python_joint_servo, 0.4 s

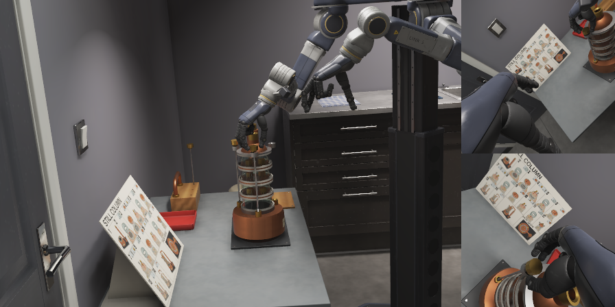R joints 29 35 -67 97 1 -92 60, 514 -122 333, -1 0 -100, 94 -35 -1, 32, tips 14 23 125, 24 70 125, 7 70 126, -10 40 66, -22 40 59. L joints 59 71 -67 92 85 -79 -23, 514 230 491, 0 0 -100, -64 77 0, 96, tips 15 12 123, 24 -106 124, 6 -106 125, -10 -41 66, -21 -39 60. Torso joints 808. Base. Camera 1533 1309 753, -53 -81 -24, -83 56 -8
right.servo_j([0.506, 0.609, -1.175, 1.695, 0.009, -1.604, 1.054])
right.gripper.move(0.032)
right.move_thumb(0.014, 0.023, 0.125)
right.move_index(0.024, 0.070, 0.125)
right.move_middle(0.007, 0.070, 0.126)
right.move_ring(-0.010, 0.040, 0.066)
right.move_little(-0.022, 0.040, 0.059)
left.servo_j([1.027, 1.242, -1.161, 1.610, 1.490, -1.376, -0.404])
left.gripper.move(0.096)
left.move_thumb(0.015, 0.012, 0.123)
left.move_index(0.024, -0.106, 0.124)
left.move_middle(0.006, -0.106, 0.125)
left.move_ring(-0.010, -0.041, 0.066)
left.move_little(-0.021, -0.039, 0.060)
torso.move(0.808)
base.move(0.000, 0.000, 0.000)

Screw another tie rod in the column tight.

right.servo_j([0.836, 0.696, -1.289, 1.687, 0.646, -1.198, 0.078])
right.gripper.move(0.031)
right.move_index(0.024, 0.069, 0.125)
right.move_ring(-0.010, 0.041, 0.065)
right.move_little(-0.021, 0.040, 0.059)
left.servo_j([1.024, 1.242, -1.162, 1.606, 1.489, -1.375, -0.406])
left.move_thumb(0.015, 0.012, 0.122)
left.move_index(0.024, -0.107, 0.124)
left.move_ring(-0.010, -0.041, 0.065)
